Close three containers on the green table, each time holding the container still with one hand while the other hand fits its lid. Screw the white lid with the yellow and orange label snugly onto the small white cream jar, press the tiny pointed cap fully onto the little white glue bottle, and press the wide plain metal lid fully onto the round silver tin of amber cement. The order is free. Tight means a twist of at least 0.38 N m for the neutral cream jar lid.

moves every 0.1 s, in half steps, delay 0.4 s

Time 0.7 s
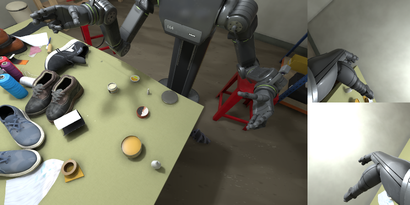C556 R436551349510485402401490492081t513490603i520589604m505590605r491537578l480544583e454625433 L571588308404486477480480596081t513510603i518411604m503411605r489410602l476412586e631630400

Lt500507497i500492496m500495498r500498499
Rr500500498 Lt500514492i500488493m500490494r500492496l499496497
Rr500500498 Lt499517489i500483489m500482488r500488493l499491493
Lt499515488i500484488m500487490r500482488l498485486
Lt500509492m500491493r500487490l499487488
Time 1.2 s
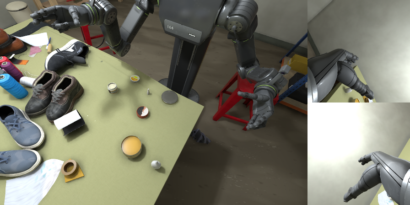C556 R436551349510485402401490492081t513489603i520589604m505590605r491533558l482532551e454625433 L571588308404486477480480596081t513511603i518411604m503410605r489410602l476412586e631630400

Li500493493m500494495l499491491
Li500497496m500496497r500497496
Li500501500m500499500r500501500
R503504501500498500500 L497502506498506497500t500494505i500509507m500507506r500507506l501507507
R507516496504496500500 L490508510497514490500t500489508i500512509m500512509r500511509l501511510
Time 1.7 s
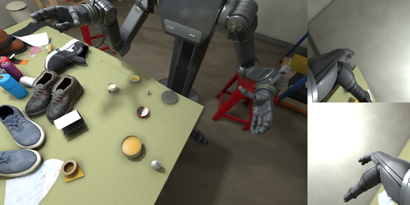C556 R436551349510485402401490492081t513489603i520589604m505590605r491533556l482533550e454625433 L571588308404486477480480596081t512531590i518392592m503393593r489391590l475400576e631630400

R512532489507494501500 L484514516495524482500t500489508i500512509m500513509r500511509l501511509
R517548481512492500500 L478520522491532475500t500492506i500513508m500513508r500513508
R522562474516488500500 L475522525490536471500t500495503i500508505m500508505r500506503l500505503
R526576469519486501500 L474526526489540469500t500496503i500507504m500505503r500507503
R527584466522484502500e501510530 L472524527489540469500t500495503m500504502r500504502
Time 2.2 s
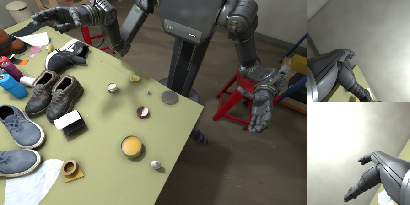C556 R436552349511486402401490491081t513489603i520589604m505590605r491533556l482533550e455625433 L570589309403488481483481597081t512524595i518399597m503398598r489398595l476406581e632629400

R529588465522484502500e498508529 L471526526489540469500t500493504
R529588463524484502500 L469524527488540470500t500495501i500503501m500503501
R530588464523482503500 L469524527488540470500t500499500i500501500m500501500l501501501
R529590463523482503500 L467526528486542471500t500499501i500499500
R530590464523482503500 L467526528482542473500m500499500
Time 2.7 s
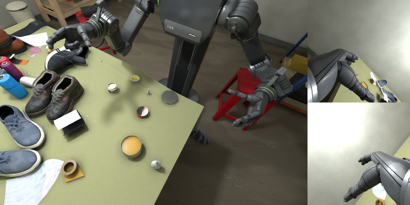C556 R441566343519497402402491481081t513489603i520589604m505590605r491533556l482533550e456628437 L565594314400507506505489599081t512515601i518410604m503409605r489409602l476412585e640623396

R529590463524484505500 L468526529481542474500i500499500l500499500
R529590463524484505500e494498506 L468526529479540475500
R531588462522484506500e492496502 L468526529475540477500
R531588462522484506500 L467526530475540480500
R531588462522484506500 L467526530473540481500
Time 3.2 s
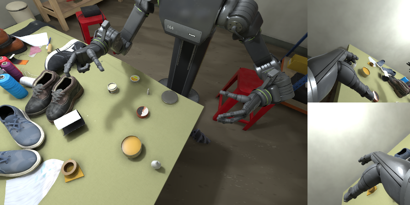C556 R447583335530512405405493469081t513489603i520589604m505590605r491533556l482533550e456629441 L559600320409527530530495595081t512512603i518410604m503411605r489410602l477413586e643618388

R529588463522482506500 L467526530471540482500
R529588463522482506500 L467526530471540485500
R530588464522482506500 L467526530471540485500
R530588464523484508500 L467526530469538486500
R532588463523484508500e495488475 L468526532469538486500
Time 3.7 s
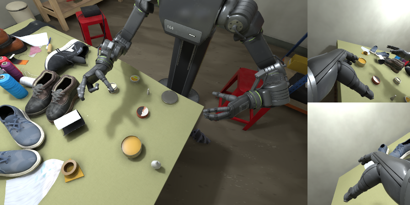C556 R454602327539527412409494458081t513489603i520589604m505590605r491533556l482533550e456629441 L553606326425546547555503584081t513511603i518411604m503410605r489410602l477413586e643615380

R529586463521484509500 L468524532470538487500
R529586463521484509500 L468524532470540487500
R527580466518486508500 L468526532470540487500
R524572470517486509500 L468526532470540487500
R520556475513490506500 L466526533468540488500
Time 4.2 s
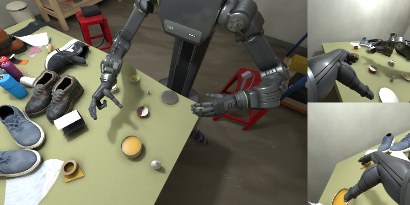C556 R460619320547541422415497448081t513489603i520589604m505590605r491533556l482533550e455628438 L547612332444563554575512565081t513511603i518411604m503410605r489410602l477413586e641613373

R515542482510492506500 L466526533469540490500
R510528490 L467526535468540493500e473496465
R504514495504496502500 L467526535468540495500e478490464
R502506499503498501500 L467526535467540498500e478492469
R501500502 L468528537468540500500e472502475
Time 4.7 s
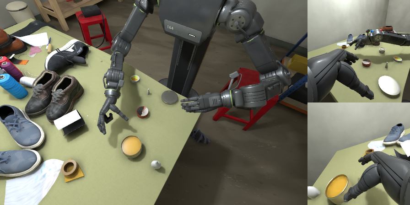C556 R465634314551551431420499440081t513489603i520589604m505590605r491533556l482533550e456626432 L542617337462576552589516542081t513511603i518411604m503410605r489410602l477413586e637611365

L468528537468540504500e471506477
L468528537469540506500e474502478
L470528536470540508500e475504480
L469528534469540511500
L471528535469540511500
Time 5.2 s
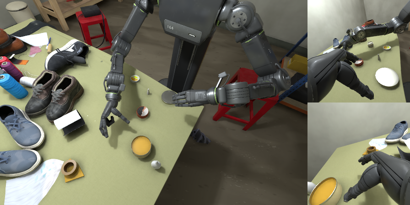C556 R466637312552554434421500438081t513489603i520589604m505590605r491533556l482533550e456625430 L536624344479589541598519510081t513511603i518411604m503410605r489410602l477413586e632610359

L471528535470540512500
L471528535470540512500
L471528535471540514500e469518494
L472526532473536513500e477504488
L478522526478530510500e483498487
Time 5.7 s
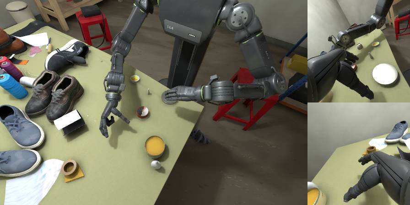C556 R466637312552554434421500438081t513489603i520589604m505590605r491533556l482533550e456625430 L530630350483595527595523479081t513511603i518411604m503410605r489410602l477413586e626612355

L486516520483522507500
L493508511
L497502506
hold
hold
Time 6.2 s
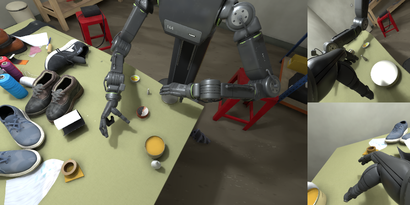C556 R466637312552554434421500438081t513489603i520589604m505590605r491533556l482533550e456625430 L525635355480597515584524452081t513511603i518411604m503410605r489410602l477413586e621615354

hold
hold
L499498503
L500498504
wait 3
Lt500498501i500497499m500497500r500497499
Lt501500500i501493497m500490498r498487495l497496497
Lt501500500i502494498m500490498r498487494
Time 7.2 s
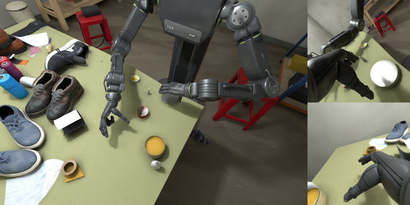C556 R466637312552554434421500438081t513489603i520589604m505590605r491533556l482533550e456625430 L524636356480597513582524448081t513511603i518411604m503410605r489410602l477413586e621615353

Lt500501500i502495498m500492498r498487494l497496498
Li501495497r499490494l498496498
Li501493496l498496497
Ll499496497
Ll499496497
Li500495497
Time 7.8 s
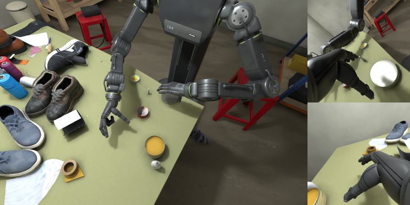C556 R466637312552554434421500438081t513489603i520589604m505590605r491533556l482533550e456625430 L524636356480597513582524448081t513510603i519405602m503400604r488397597l475411585e621615353

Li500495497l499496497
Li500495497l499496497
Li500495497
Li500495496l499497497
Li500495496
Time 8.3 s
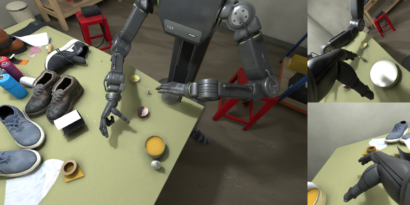C556 R466637312552554434421500438081t513489603i520589604m505590605r491533556l482533550e456625430 L524636356480597513582524448081t513511603i520400599m503399603r487390593l473407582e621615353

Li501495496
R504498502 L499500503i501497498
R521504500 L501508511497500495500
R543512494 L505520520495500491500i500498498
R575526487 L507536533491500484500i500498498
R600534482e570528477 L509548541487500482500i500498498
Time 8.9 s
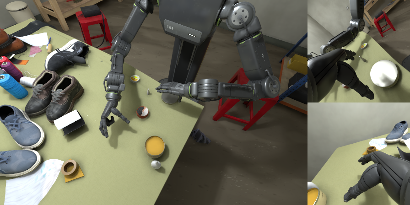C556 R466637312552554434421500438081t513489603i520589604m505590605r491533556l482533550e456625430 L524636356480597513582524448081t513511603i520394595m503399603r487390593l472403579e621615353

R619540478e585530472 L510554545485500478500
R625542477e592528471 L511556547485500478500i500497498e492508502
R616540478e590522472 L508552539490500483500e495500496
R603536476e584514473 L506548527493500488500e498498497
R580528475e567504471 L503540514i500498498
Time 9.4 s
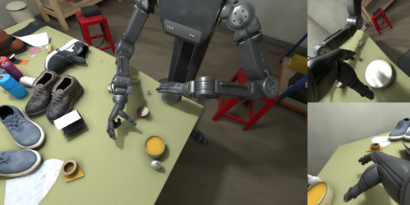C556 R475641311552554434421500438081t513489603i520589604m505590605r491533556l482533550e463628428 L525641360486599509584517448081t513511603i520393595m503399603r487390592l472403579e620615354

R560522473e546494467 L502534508
R541516472e527486466 Li500498498
R530512472e515484466 L499510503i500498498
R519508480e508486474
Re503492485 Lt498498501
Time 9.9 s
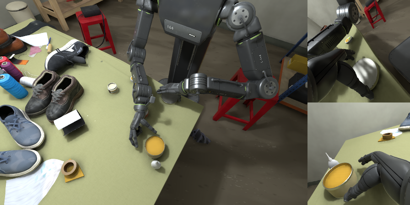C556 R497648305552554434421500438081t513489603i520589604m505590605r491533556l482533550e479632423 L527651366497600502585504447081t513511603i520391593m503399603r487390592l472403579e620616354

Lt497498500l499498498
Lt496498500
Lt498496501
Lt502495502
Rt500503501i500495501m500497500 Lt502497502
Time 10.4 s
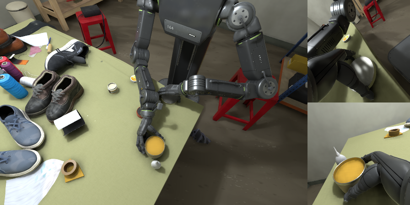C556 R503651300552554434421500438081t513489603i520589604m505590605r491533556l482533550e483630418 L527654366497600502585503447081t513511603i520392594m503399603r487390592l472402579e620617355

Rt500508501i500489501m500492500 Lt500499501
Rt500512501i500486501m500488500 Lt496500500
Rt500512500i500499500m500488500 Lt495499500
Rt500500501i500502501m500488500 Lt495499500
Rt500506501i500494501m500498500r500501499l500500499 Lt496499500
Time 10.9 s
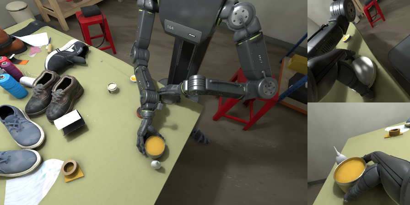C556 R503651300552554434421500438081t513490603i520588605m505589605r491533556l482533550e483630417 L527653366497600502585503447081t513510603i520392594m503399603r487390592l471401578e620617355

Rt501513502i500490501m500495500r500500498l501500498 Lt497498500
Rt501522502i499489500m500495500r500500497
Rl501501498 Lt499497501
Rt500519502m500493500r500500497l501500498 Lt502499501
Rl501500498 Lt501500500
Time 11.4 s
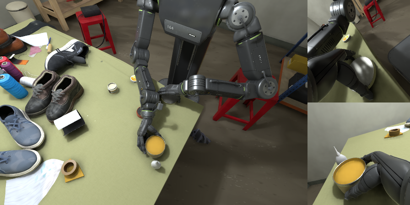C556 R503651300552554434421500438077t512492604i520584606m505580606r491533556l482533550e483630417 L527653366497600502585503447081t511511603i520392594m503399603r487390592l471401578e620617355

Rr500500498l500500498 Lt498500500
L499502503t497499500
Rt501518502r500500498l500500498 Lt498499500
Lt498498500
Lt498502499m500505501
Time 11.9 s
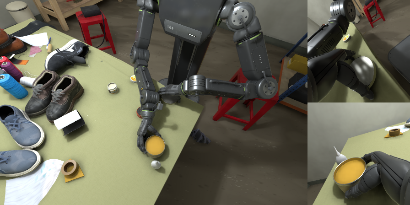C556 R503651300552555434421500438074t512495604i520582605m505581605r492533552l483533547e483630417 L527653366497600502585503447081t512511603i520392594m503399603r487390592l471401578e620617355

Ri500489502r500501498l500501499 Lt500502499m500507502
Lt502502500m500507502
Lt502498501m500507502
Lt501497501m500507501
Lt498496501m499507501
Rt500518502i499489501r500501499l500501499 Lm499507501
Lt500498501m499507501
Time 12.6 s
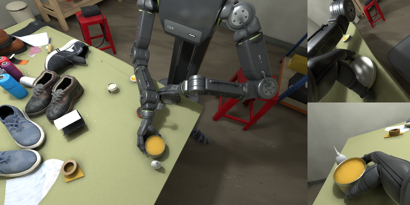C556 R503651300552555434421500438074t513495604i520582605m505581605r492534548l482534544e483630417 L527654366497600502585503447081t512512603i520392594m503405605r487390592l471401578e620617355

Lt500499500m499507501
Lt499501500
Lt498501500
hold
hold
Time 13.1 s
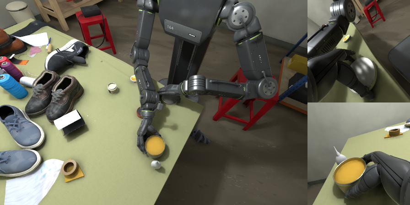C556 R503651300552554434421500438074t512495604i520582605m505581605r492535548l482535543e483630417 L527653366497600502585504447081t512511603i520391593m502411606r487390592l471401578e620617355

R487498501e483494498 L501482497499498498500
R475498500e469488497 L503462489499494498500
R462498501e460486498 L505442460500484500500t497497501i500498498
R457498501e462486498 L509432431500472500500t498496501
R455498502e468488500 L511430402500462500500m500504500
R456498500e470490501 L509430387498456501500t501497501
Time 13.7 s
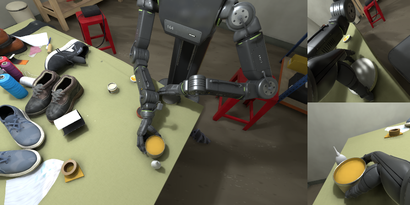C556 R502651300552554434421500438074t512495604i520582605m505581605r492535547l482535543e482630417 L527653366497600502585504447081t511513602i520391593m502414606r487390592l471401578e620617355

R456498500e472490500 L498438379498452501500m500505500
R456498500e472490500 L484446378498450501500
R457498501e472488500 L469460380500450500500
R454498501 L453472382500448500500
R457498501 L442480386500448500500
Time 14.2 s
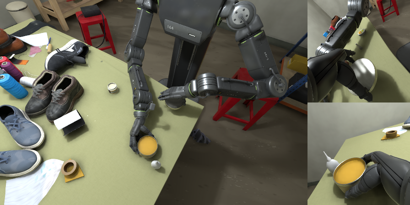C556 R494651300552554434421500438074t512495604i520582605m505581605r492535547l482535543e476628417 L528640350497600501594504466081t510513602i520392594m502415606r487390592l471401577e622610351

R457498501 L434488388497448499500e428494463
R457498501 L427490392497448499500e421490462
R462498501 L421492393497450499500
R470498501 L411496404497452502500
L402500413497456502500
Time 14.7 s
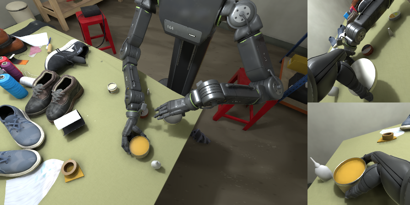C556 R487651300552554434421500438074t512495604i520582605m505581605r492535547l482535543e470626417 L522634329497600501600504496081t510513602i520392594m501415606r487390592l471401578e616609346

L391506431496464500500
L385510443497470499500
Rt501517502r500501499 L383514456497474499500
L386516466496478500500
L410522475496484500500
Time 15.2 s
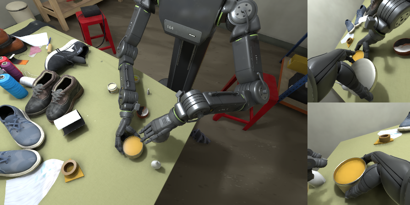C556 R480651299552555434421500438074t512495604i520582605m505580605r492535547l482535543e466624418 L505633307497600500595503531081t510513602i520392594m501415606r487390592l471401577e598608340

L438526487
L465524495497494502500
hold
hold
hold
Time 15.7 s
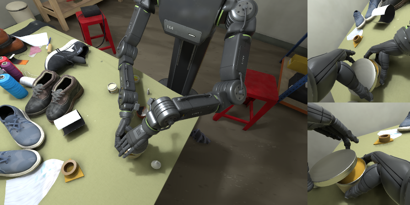C556 R480651299552554434421500438074t513495604i520582605m505580605r492536547l482535543e466624418 L485636298497600500589502546081t510513602i520391593m501415606r487390592l471401577e575606339

hold
hold
L499508503
L498516504499502498500
L496522505
Ri499488502 L498522504
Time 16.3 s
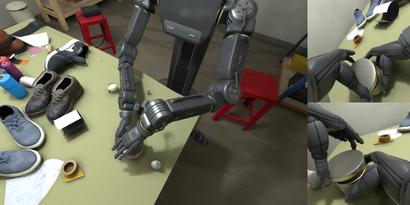C556 R480651299552554434421500438074t513495604i520582605m505580605r492536547l482535543e466624418 L482639297497600498588504547081t510513602i520391593m501415606r487390592l471401577e571607340

L499520503
L502518503
hold
hold
L499502503
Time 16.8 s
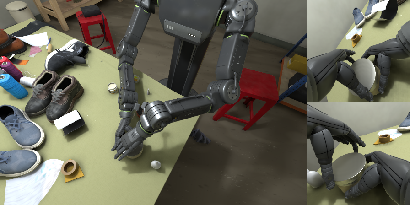C556 R480651299552554434421500438074t513495604i520582605m505580605r492536547l482535543e466624418 L481642298497600498588503547081t510513602i520391593m501415606r487390592l471401577e570608341

hold
hold
Lt500499500i501498498m500495499
Lt500499500m500493499
Lm500493499
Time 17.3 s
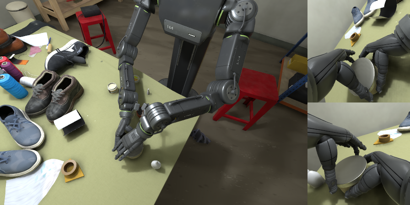C556 R480651299552554434421500438074t513495604i520582606m505580605r492536547l482535543e466624418 L481644298497600498588503547081t510513602i520391593m501415606r487390592l471401577e570609341

Lt500499500m500493498
L501498502m500494499
hold
Lt500499501
Lm500498500
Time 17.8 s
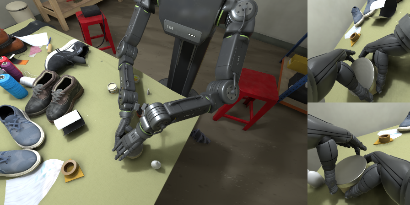C556 R480651299552554434421500438074t512495604i520582606m505580605r492536547l482535543e466624418 L481644298497600498588503547081t510514601i521391593m501409605r487390592l471401577e570609341

Lm500498500
Lm500498500
Lm500498500
Lm500498500
hold
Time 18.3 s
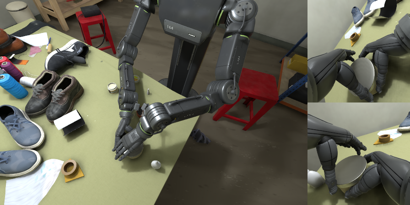C556 R480651299552554434421500438074t512495604i520582606m505580605r492536547l482535543e466624418 L481644298497600498588503547081t511515601i521391593m501402604r487390592l471401577e570609341

hold
L501486502i500498498l500501500
L501474502
L504466502502500496500l500500499
L505468504503500494500
L505476504l499497497
L504486502502500496500m501500500
hold
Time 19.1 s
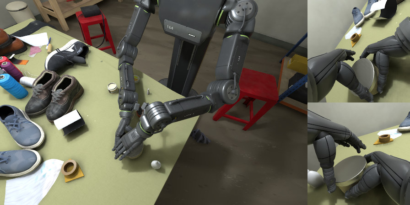C556 R480651299552554434421500438074t512495604i520582606m505580605r492536547l482535543e466624418 L481642298497600498588503547081t510514602i520392594m501399604r487390592l472404580e570608341

Lm502500500
hold
hold
Lt502493502i497523511m500517501r502520510l505506504
Lt502488502i497528511m500522501r502525510l505510508
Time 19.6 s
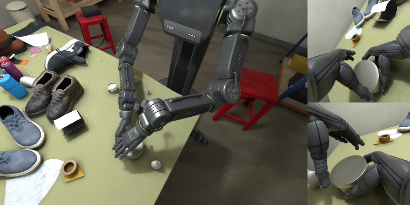C556 R480651299552554434421500438074t512495604i520582606m505580605r492536547l482535543e466624418 L482639298500600500588500547081t510513602i520392594m502399604r487390592l472403579e570606340

Lt502488502i498525508m500520501r502524507l504511508
Lt501496501i500512501m500510500r501515502l501510506
Lt500506500i500508500m500510500r501510500l500509505
Lt500507499i500506500m500510500r500512500l500510504
Lt500501500i500506500m500505500r500512500l500511503
Lt500493500i500505500m500504500r500505500l500509502
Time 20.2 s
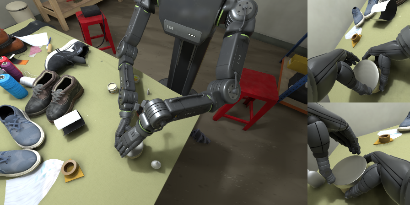C556 R480651299552554434421500438074t512495604i520582606m505580605r492536547l482535543e466624418 L482639298500600500588500547069t512502604i518420605m503421605r489415602l476413586e570606340

Lt500487501i500505500r500504500
Lt500487500
Li500501500
Lt500493500i500505500m500503500
Lt500499500i500501500m500501500
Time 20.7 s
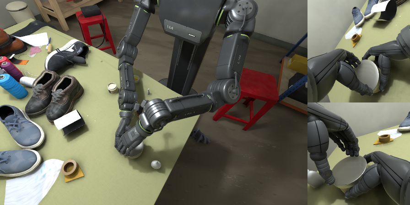C556 R480651299552554434421500438074t512495604i520582606m505580605r492536547l482535543e466624418 L482639298500600500588500547061t513503604i518429605m503430605r490430602l477429592e570606340

Lt500496500i500502500m500501500
Rt500516502i499487501m501494500 L500502504t500498500i500498500m500499500
L499512503
L499518503
L501522502
L501520502
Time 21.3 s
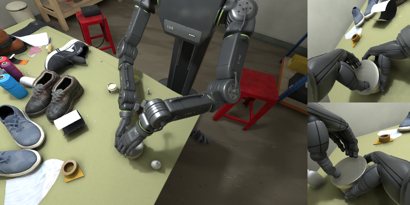C556 R480651299552554434421500438074t512495604i520582606m505580605r492536547l482535543e466624418 L482639298500600500588500547045t513491605i518433605m503433605r490431602l476429592e570606340

L501522502
L501524502
L503524501
Lm500499500
Lm500498501
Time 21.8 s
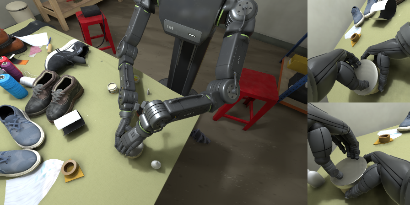C556 R480651299552554434421500438075t512495604i520582605m506580605r492536547l482535543e466623417 L482641298500600500588500547045t513490604i518432605m503433605r490431602l476430592e569607340

hold
Li500499501
hold
Rt501508501i500494501m500497500 L504516502
Rt501500500i500499500m500499500 L504504502m500497501
R501496502t500499500i500501500m500501500 L503492501t500499501i500498500
Rt500499500i500502500m500502500 L501482502
Rt500499500i500502500m500503500 L501476502
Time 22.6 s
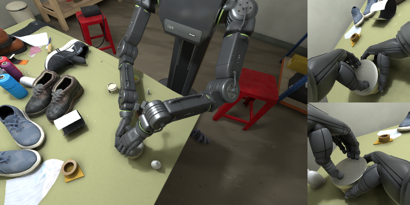C556 R480651300552554434421500438074t512495604i519582605m506581605r492536547l482535543e467623417 L482641298500600500589500547045t513490604i518433605m503433605r490431602l476430592e569607340

R501494502t500498500m500503500 Li500501500m500499500
R494492510t500497499i500504499m500507500r500500502l500499503 Lm500501500
R484490525t501497499i500503500r500499503 Lt500500499m500502499
R469482543i500503500r500498506l500499505
R456472560r500499503
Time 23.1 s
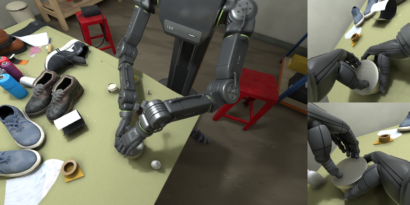C556 R480651299552554434421500438080t512492604i520585605m506583605r492536547l482535543e466624418 L482640298500600500588500547046t513489605i518431606m503430606r490431602l476430592e569606340

R448458571t500501500e434496563 L501496513500502500500t500501500
R447450576r500500502l500500501e427490569 L500492532499504503500
R450446579l500500501e428484568 L501490562498510504500
R458450577500496500500 L500488592497514506500
R461458585r500500502l501499502 L500488617498518508500e535528512
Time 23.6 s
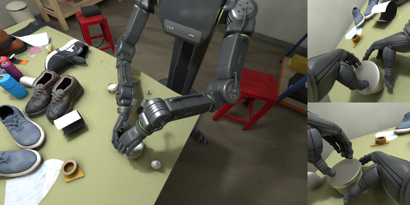C556 R476648304552554434421500439081t513489603i520589604m506590606r492534552l482534547e462624423 L482638298500600500588500547044t513489604i518432606m503432605r490431602l476430592e570606340

R458472600500494500500 L498492634499520510500
R452482617500492500500 L499496643499522510500
R447492629500492500500 L499500648499524510500
R444496636500490500500 L499500648499524510500
R445500637501490502500e441434635 L499500648499524510500
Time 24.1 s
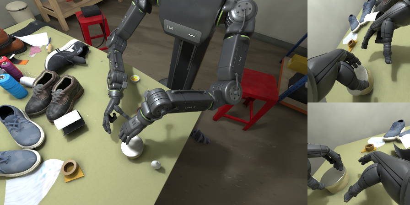C556 R467640317552554434421500438081t513490603i520589604m506590605r492534554l481534549e449622436 L482637307498600498591502542045t513490605i518432606m503432605r490431602l476430592e574610341

R443500638501490502500e446418632 L499500648499524510500
R444500640501490502500e454406630 L499500648500524509500
R444500640e463394625 L501500647500524509500
R444498640502492499500e472384617 L501500647500524512500
R445506635502492499500e482386602 L501500647500524512500
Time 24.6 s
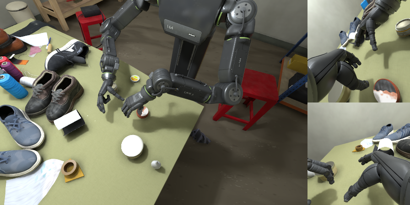C556 R456637343555555437424500435081t513490603i520589604m506590605r492534555l482533550e438615460 L481636337490599497596510527045t513490605i518432606m503432605r490431602l476430592e579617346

R450520627502492499500e491396586 L500500645500524512500
R457530607500492500500 L499508641499522510500
R469536582 L501524631500520509500
R481530555 L501532610500518509500
R492520530 L502534584501514506500
